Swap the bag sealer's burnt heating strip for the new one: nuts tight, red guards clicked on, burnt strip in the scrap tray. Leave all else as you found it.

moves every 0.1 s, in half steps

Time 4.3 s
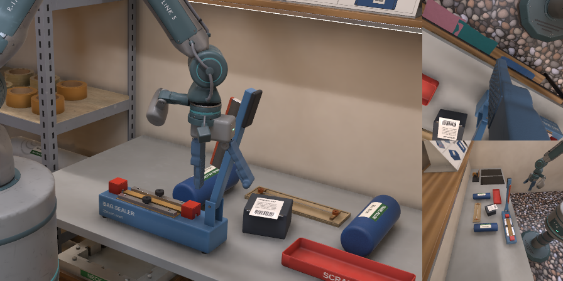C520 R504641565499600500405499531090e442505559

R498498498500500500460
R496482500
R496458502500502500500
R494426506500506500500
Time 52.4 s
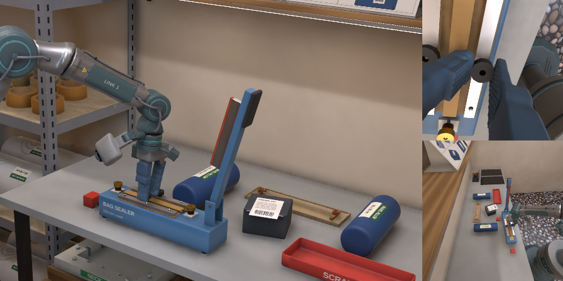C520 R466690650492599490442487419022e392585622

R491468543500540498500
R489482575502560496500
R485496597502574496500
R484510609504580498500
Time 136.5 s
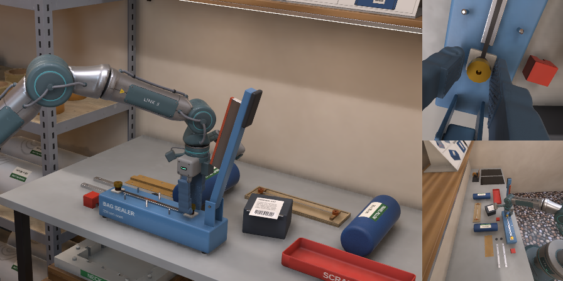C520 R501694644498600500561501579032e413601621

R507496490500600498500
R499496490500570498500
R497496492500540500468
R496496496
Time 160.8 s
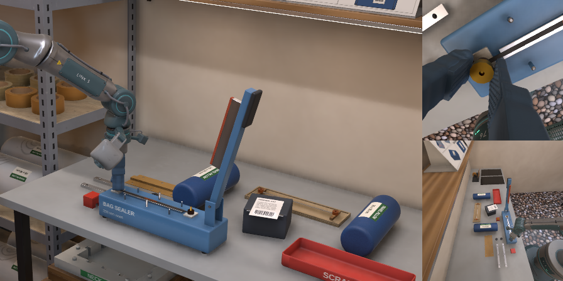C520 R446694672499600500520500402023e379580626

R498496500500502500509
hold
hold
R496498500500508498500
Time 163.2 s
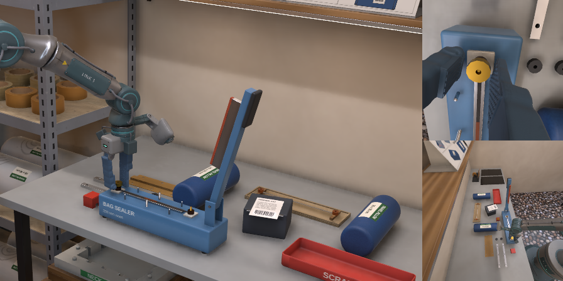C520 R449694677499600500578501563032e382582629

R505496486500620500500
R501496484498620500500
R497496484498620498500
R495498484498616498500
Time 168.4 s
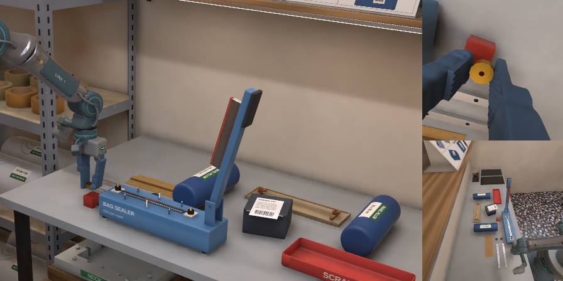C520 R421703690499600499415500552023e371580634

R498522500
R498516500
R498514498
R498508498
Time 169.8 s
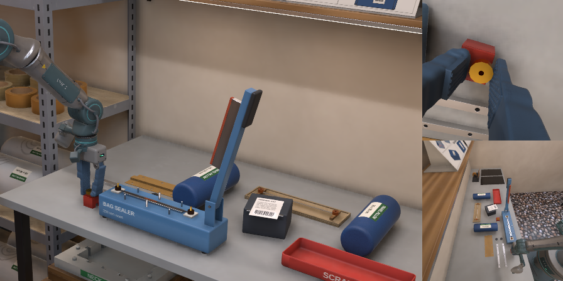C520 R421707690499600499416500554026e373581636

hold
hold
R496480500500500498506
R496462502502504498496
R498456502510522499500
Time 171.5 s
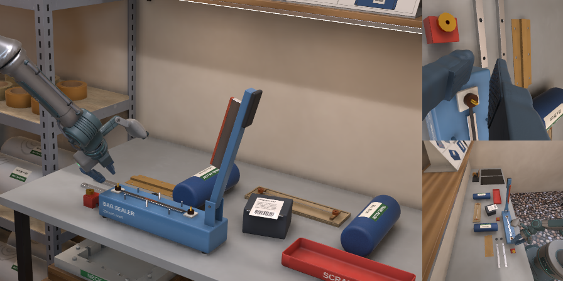C520 R440686683517572568576447537022e365573612

R542490479552562556500
R539492481552556556500
R535496483548548552500
R525500486537534543500
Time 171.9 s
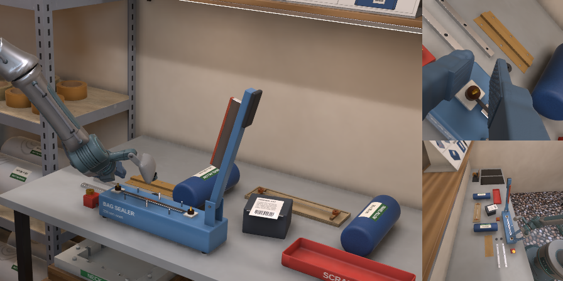C520 R448685679521552582597479488022e376576611

R515502491526522530500
R504500496515510515500
hold
R498498498500500500500
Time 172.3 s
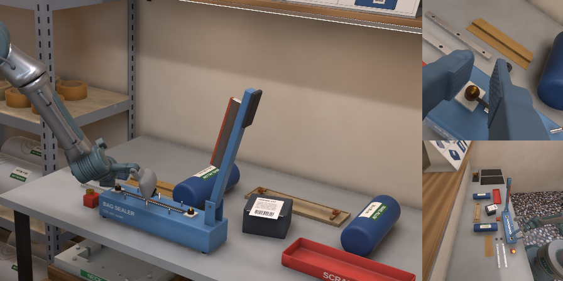C520 R450686678522547585598490480022e381578610

hold
hold
R496512500
R494526500
R494530500
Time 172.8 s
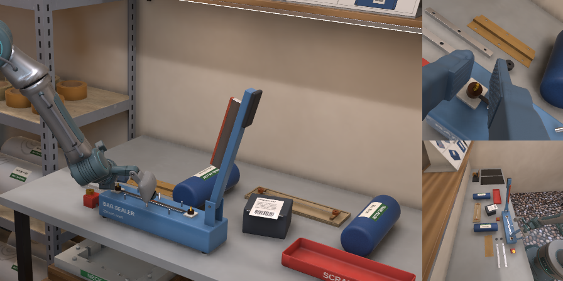C520 R449689678522547585598490480022e383579611

R494524500
R494512500
R494504500500500500478
hold
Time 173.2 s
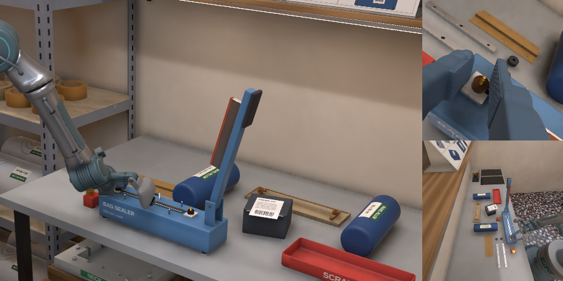C520 R449692678522547585598490480022e386581612

hold
hold
hold
R496498500500500500500
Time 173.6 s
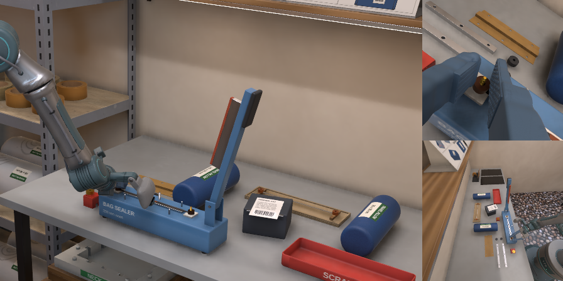C520 R449692678522547585597490480015e386581612

hold
hold
hold
R498494500498500498500
R498490498498500496500
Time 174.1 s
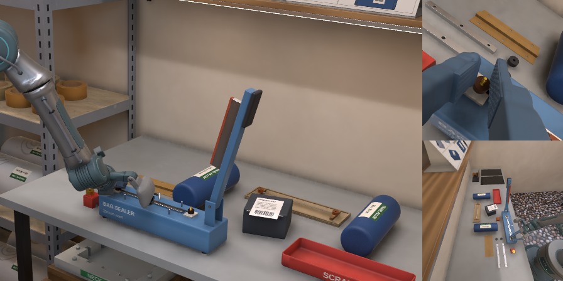C520 R448692679523548585597489480015e385580612

R498482498496500494500
R498478498496500494500
R496474500496500494500
R498472500496500494500
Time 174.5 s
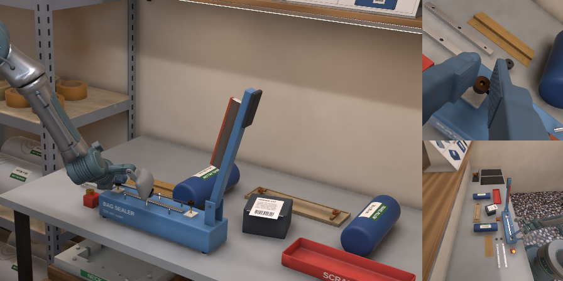C520 R448688678525549584597485480015e381578611

R498472500
R498474500498500498500
R498482498
hold
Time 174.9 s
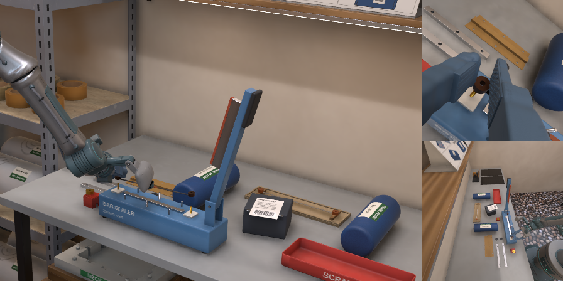C520 R448684678525549583597483481015e376576610

hold
hold
R505484484500502502500
R515474465502506506500
R529480434503510516500
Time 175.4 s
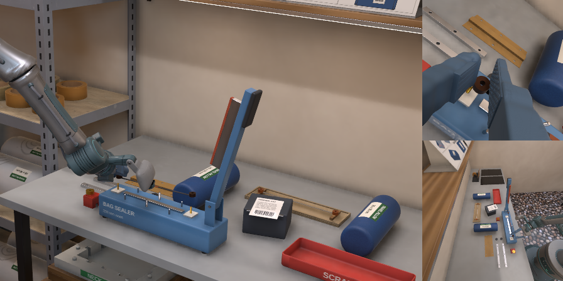C520 R450681675526550583597485479015e375576608

R545498411504514524500
R560506398504516528500
R568504399504514526500
R573504401502512524500
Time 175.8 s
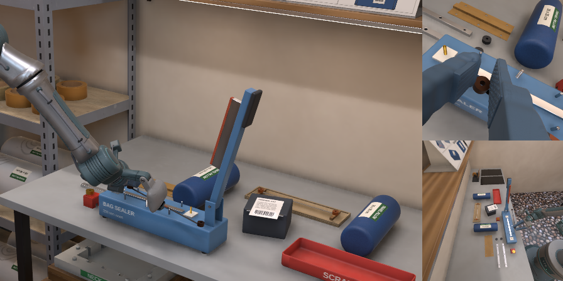C520 R462682656524551582595505469015e382578602

R579504405501510520500
R587504410497510516500
R590504416495508514500
R596504421495508510500
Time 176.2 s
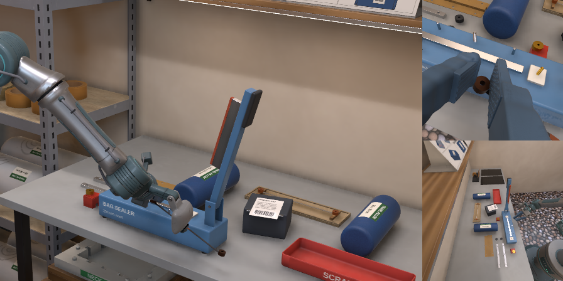C520 R480683637522555580591517463015e395585594

R600504427494506506500
R603504433492504501500
R608506442492504499500
R614508452492502495500
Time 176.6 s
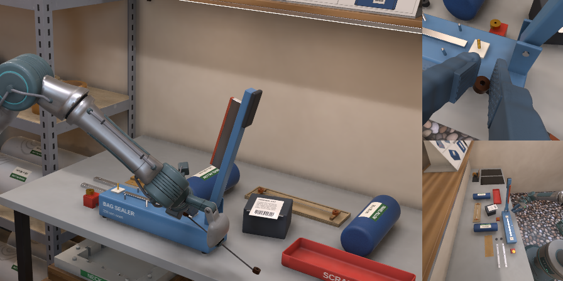C520 R502685623522560577590519460015e409596589

R619508464491502489500
R621510485491500485500
R620510503491496481500
R613514522493494479500
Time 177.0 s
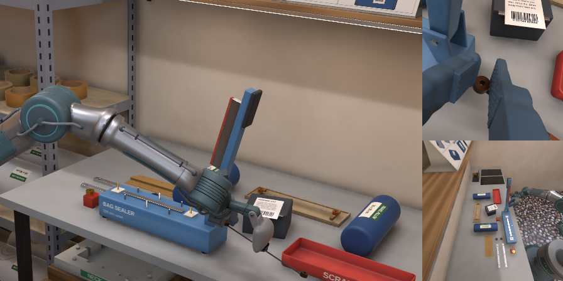C520 R528688619525563574592509461015e424613587

R596516535496494478500
R566518537499496480500
R538518529499498486500
R517508515501500492500
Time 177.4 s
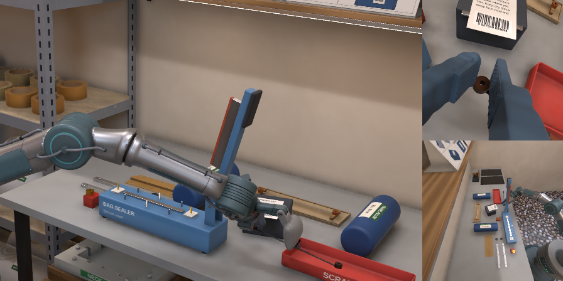C520 R543692625529562573593498465015e433627589

R503500508
hold
hold
hold
hold
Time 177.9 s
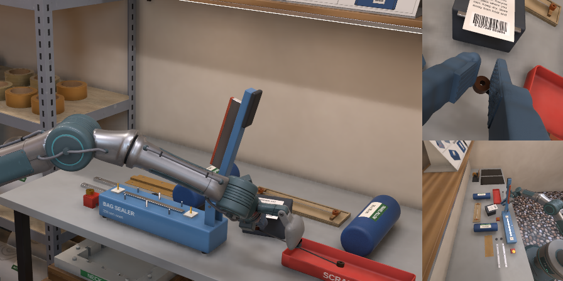C520 R544693626530561573593496465015e433627590

hold
R498496502
hold
hold
hold
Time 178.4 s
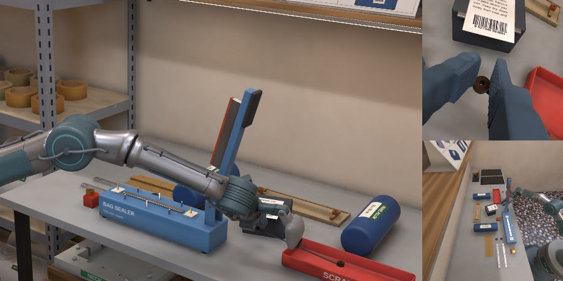C520 R544693627530561573593496465015e433627590

B500499500
B502491500
B504477500
B507462500
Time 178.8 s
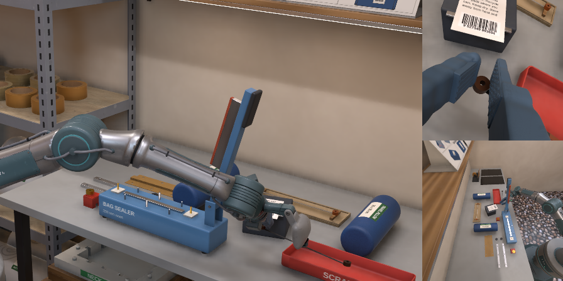C520 R550692626530561573593496464015e438628590

B509452500
B511447500
B510449500
B509456500
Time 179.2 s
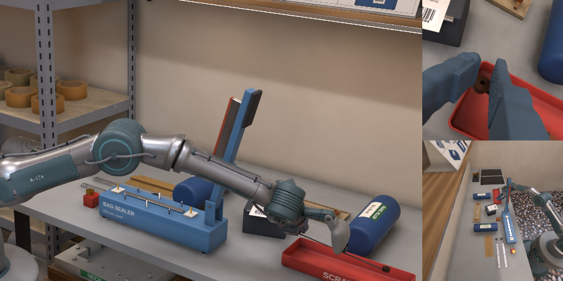C520 R572693623530561573593497465015e459628587

B506469500
B503485500
hold
hold
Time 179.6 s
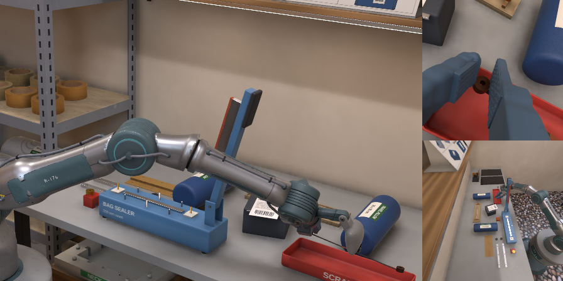C520 R577692623530561573593496465015e466627586

hold
hold
R498518498
R496538498
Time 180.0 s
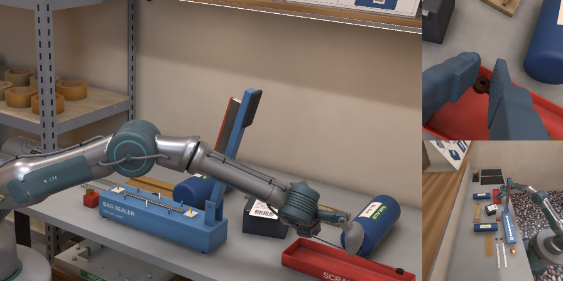C520 R577695622530561573593496465015e467628586

R498550498
R498548498
R496540498
R496534500
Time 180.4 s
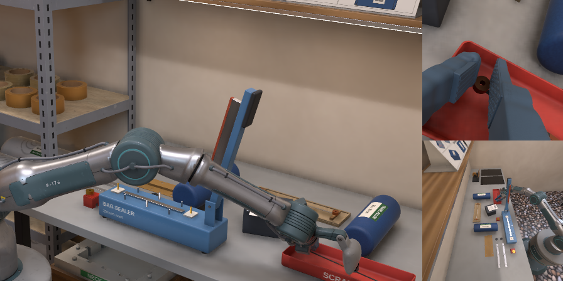C520 R577705622530561573593497465015e469632586

R498528500
R498526500
R498516498
hold
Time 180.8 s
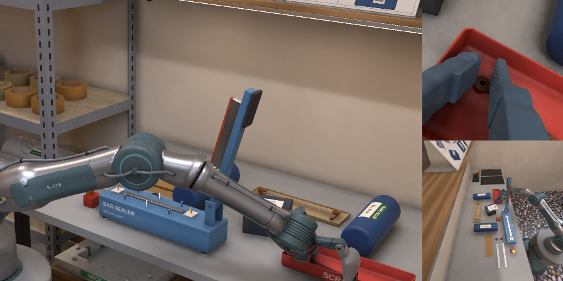C520 R577710622530561573593497465015e470635585

hold
hold
R496496500500500500510
R496496500500500500503
hold
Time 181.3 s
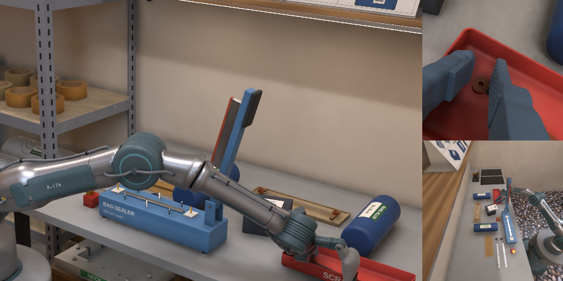C520 R577710622530561573593497465020e470635585

R498496500
hold
hold
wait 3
R498470498500500498504
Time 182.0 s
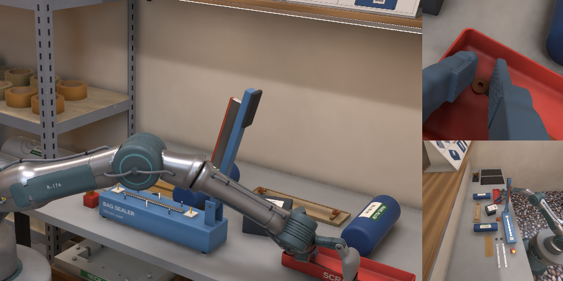C520 R577710622530561573593497465018e470635585

R500442498
R506424494498502498500
R515422491496502496500
R527406488495504490500
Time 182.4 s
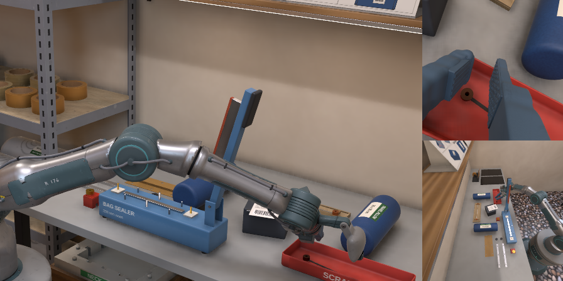C520 R580695621533561572593493464022e468630586

R533390486493506485500
R533376490491508483500
R528372496491508483500
R522372504491508481500
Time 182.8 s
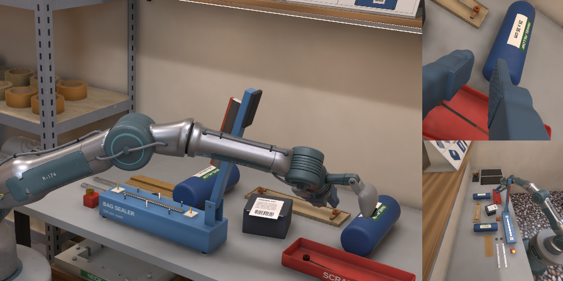C520 R587670620543561566589480460022e465624587

R513372511491508483500
R505370520493508483500
R498374530493508483500
R489378537495506486500
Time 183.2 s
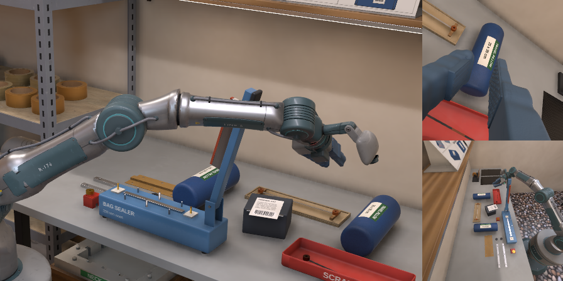C520 R589644625554559560584468456022e460615591

R483382547495504488500
R476390558497504490500
R469398570497502490500
R462412583
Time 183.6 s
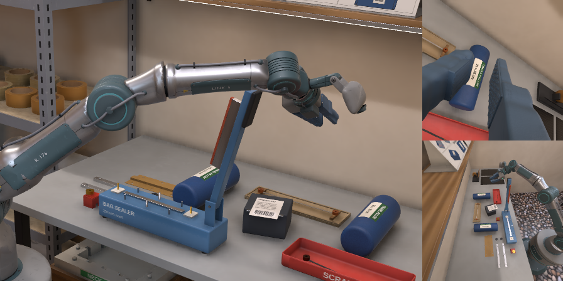C520 R584622638559557557581461456022e453606598

R459430595
R458460607498498502500
R458490615498494504500
R462520616497492508500
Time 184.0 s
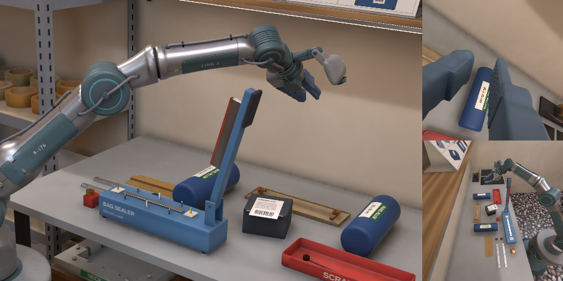C520 R575616661557559558582462458022e448601608

R466542610497492512500
R471562602497492514500
R473574596497492514500
R476584588497492514500
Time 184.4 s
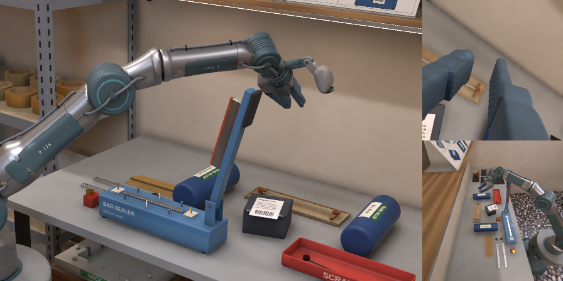C520 R570630683547565559588469464022e449604617

R476592582495492514500
R476596576495492514500
R477600573495492514500
R477604567495494514500
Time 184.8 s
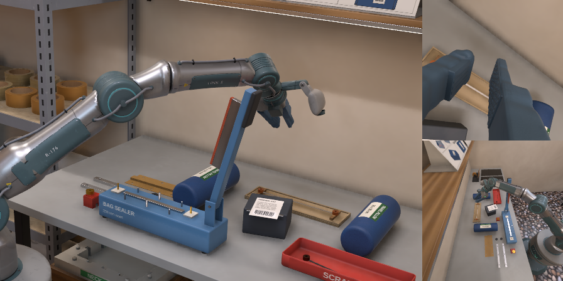C520 R565651699537572558592476470022e452611626

R478606561495494512500
R476608556495494512500
R476610550495494512500
R475612546495494512500
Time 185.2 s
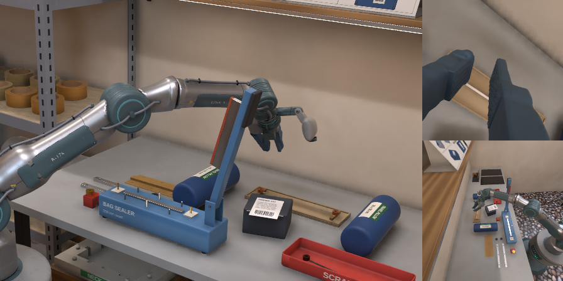C520 R561675711528577557595484475022e456620633

R475612540495494512500
R475608534495496510500
R478600526495496508500
R483576515
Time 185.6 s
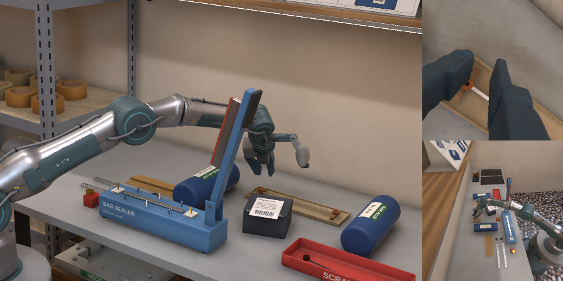C520 R557698718521581555597489478022e458630639

R488552505498498502500
R492524499
hold
hold
hold
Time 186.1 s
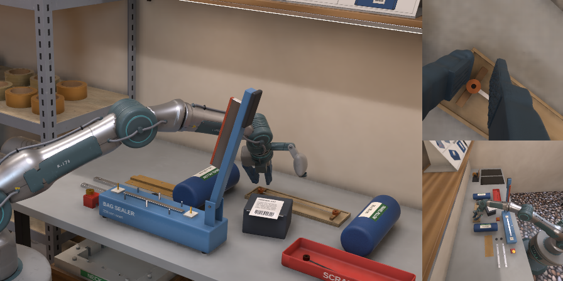C520 R556703718520582554597490479022e459632640

hold
hold
R498496496
hold
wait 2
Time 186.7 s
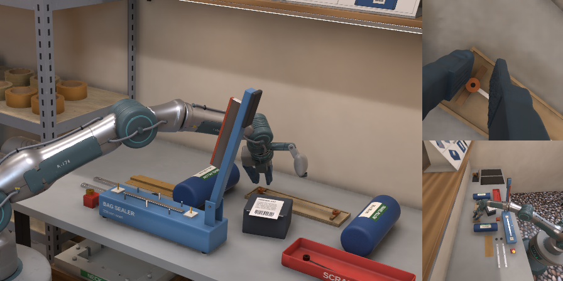C520 R556703718520582554597490479022e459632640

R492510497
R490524495
R490530495
R494522498500502500500
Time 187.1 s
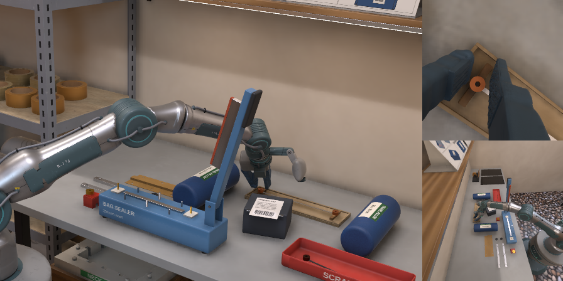C520 R555708717520582554597490479022e459632640

R494512500
R494502500500500500478
hold
hold
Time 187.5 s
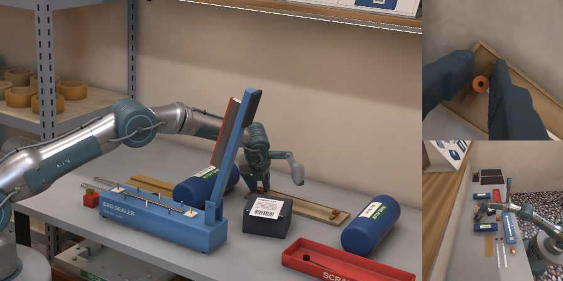C520 R554709718521582554597490478016e459632640

hold
R496496500
hold
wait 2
R496484498
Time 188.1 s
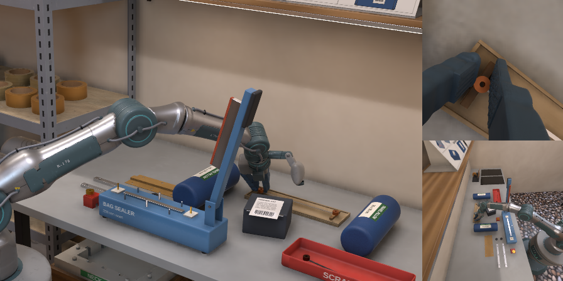C520 R554710718521582554597490478015e459632640

R496468498
R494444496
R488430493
R473412484
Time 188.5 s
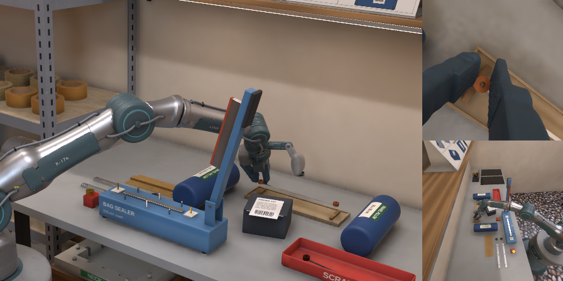C520 R553700717521582554597490478015e457627639

R456402473
R435406461
R417424452500498502500
R404446445
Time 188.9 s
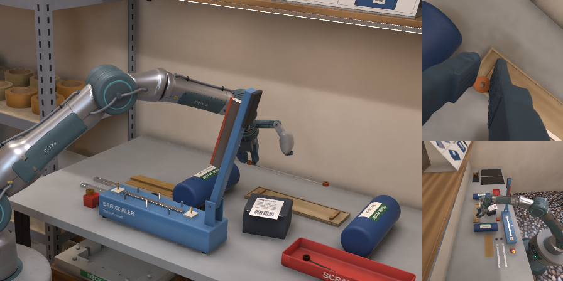C520 R541682710521581555597490478015e445606632

R398460440
R394474438
R394484438
R398494442
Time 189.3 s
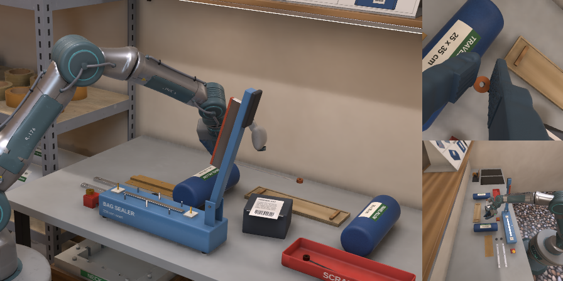C520 R520676697521581555597490478015e427588622

R408498447
R431504459
R454508473498498502500
R477508486
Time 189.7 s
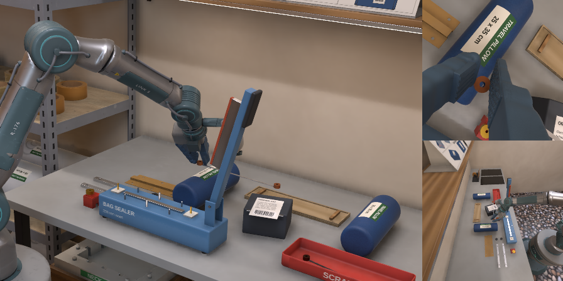C520 R505677688520581554597490479015e416580616

hold
hold
hold
B499504500
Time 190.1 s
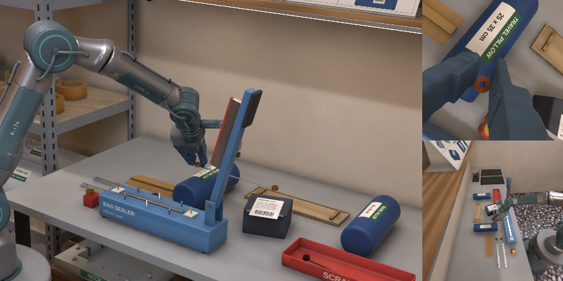C520 R505678687519582554597491479015e416580616

B497515500
B493531500
B490544500
B488550500
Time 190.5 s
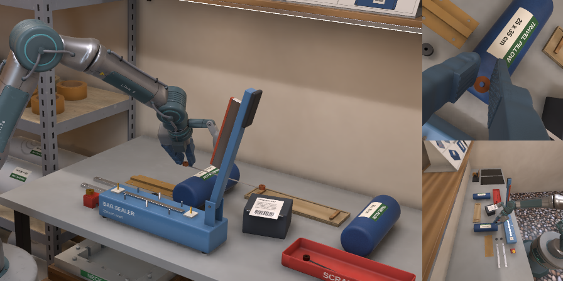C520 R493678689519582554597491479015e404580617

B489550500
B491543499
B493530499
B497514500
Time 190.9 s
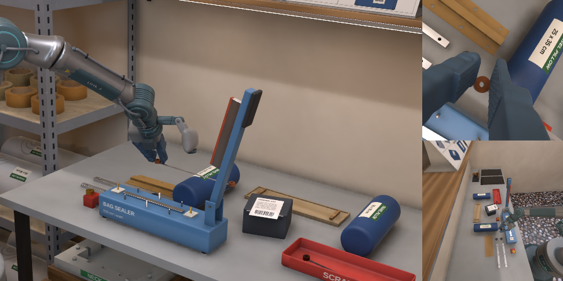C520 R475678690520582554597490479015e387580619

hold
hold
hold
hold
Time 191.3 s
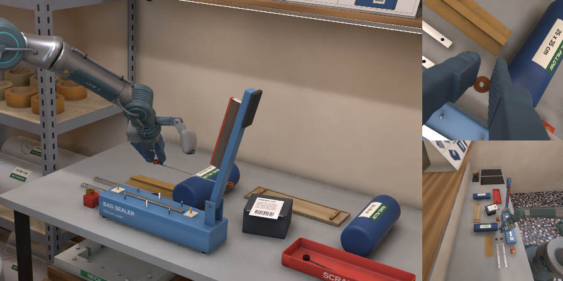C520 R475678690519582554597491479015e386580619

R477496490
R457498481
R434496469500498500500
R419496462
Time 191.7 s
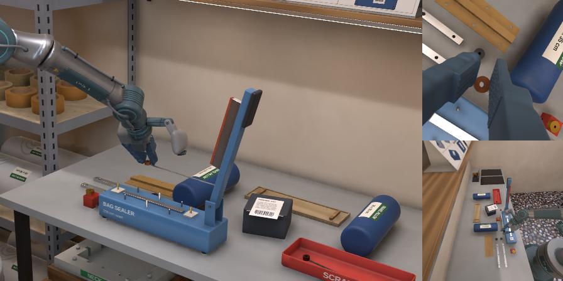C520 R467678687519582554597491479015e380577616

R415500460
R422502464500498502500
R442504472
R459506481
